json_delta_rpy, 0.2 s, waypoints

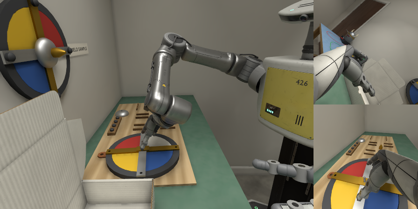R 636 -172 87, 55 -17 -82, -30 -95 0, 71, tips 9 -10 133, 16 107 136, 7 47 80, -11 44 71. L 538 298 249, 81 -59 2, -58 -81 -9, 104, tips 9 10 133, 25 -112 135, 6 -113 135, -11 -113 131. Base. Camera 747 447 452, -26 -90 -34, -96 29 -4

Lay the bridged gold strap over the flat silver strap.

{"right": {"position": {"x": 10.5, "y": -34.5, "z": 40.0}, "rotation": {"roll": 0.4, "pitch": 2.3, "yaw": 8.9}, "grip": 0.52, "thumb": {"thumb_x": 2.6, "thumb_y": 15.4, "thumb_z": 1.2}, "index": {"index_x": 0.0, "index_y": -8.4, "index_z": -0.3}, "middle": {"middle_x": 0.5, "middle_y": -0.3, "middle_z": -0.2}, "ring": {"ring_x": 0.0, "ring_y": 0.0, "ring_z": 0.1}}, "left": {"position": {"x": 0.2, "y": -0.3, "z": 0.0}, "rotation": {"roll": 0.1, "pitch": -0.1, "yaw": 0.0}}, "base": {"forward": 0.0, "left": -0.1, "turn_left": 0.0}}
